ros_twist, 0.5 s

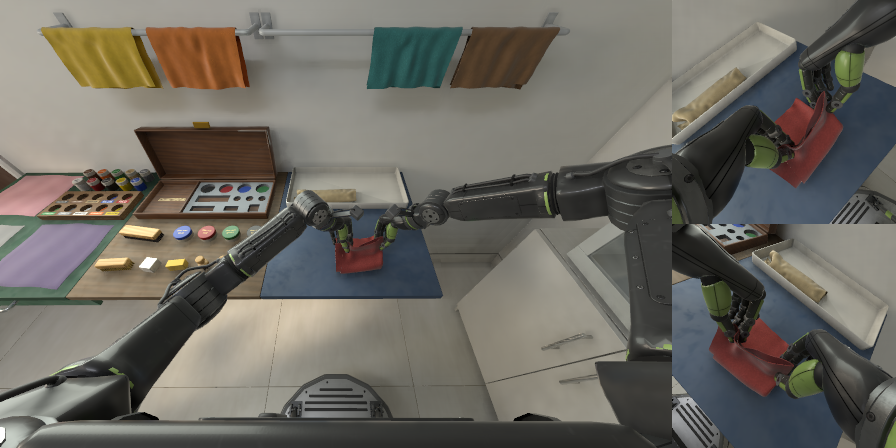R 505 -136 877, -28 23 -93, 92 34 -20, 1, tips 16 39 123, 21 54 124, 4 55 124, -12 51 122, -28 53 109. L 501 -35 874, -30 -23 -93, -92 34 21, 0, tips 15 -38 126, 23 -50 126, 3 -50 126, -13 -47 122, -27 -49 109. Base. Head 0 49. Camera 103 0 1435, 66 0 -75, 0 -100 0

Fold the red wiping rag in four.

right_twist: {linear: {x: 0.013, y: 0.001, z: -0.005}, angular: {x: 0.00, y: 0.10, z: 0.00}}
right_gripper: {position: 0.000}
right_thumb: {thumb_x: 0.000, thumb_y: 0.000, thumb_z: 0.000}
right_index: {index_x: 0.000, index_y: 0.000, index_z: 0.000}
right_middle: {middle_x: 0.000, middle_y: 0.000, middle_z: 0.000}
right_ring: {ring_x: 0.000, ring_y: 0.000, ring_z: 0.000}
right_little: {little_x: 0.000, little_y: 0.000, little_z: 0.000}
left_twist: {linear: {x: 0.015, y: 0.001, z: -0.005}, angular: {x: 0.00, y: 0.09, z: 0.00}}
left_gripper: {position: 0.000}
left_thumb: {thumb_x: 0.000, thumb_y: 0.000, thumb_z: 0.000}
left_index: {index_x: 0.000, index_y: 0.000, index_z: 0.000}
left_middle: {middle_x: 0.000, middle_y: 0.000, middle_z: 0.000}
left_ring: {ring_x: 0.000, ring_y: 0.000, ring_z: 0.000}
left_little: {little_x: 0.000, little_y: 0.000, little_z: 0.000}
cmd_vel: {linear: {x: 0.000, y: 0.000}, angular: {z: 0.000}}
head: {pan: 0.00, tilt: 0.00}
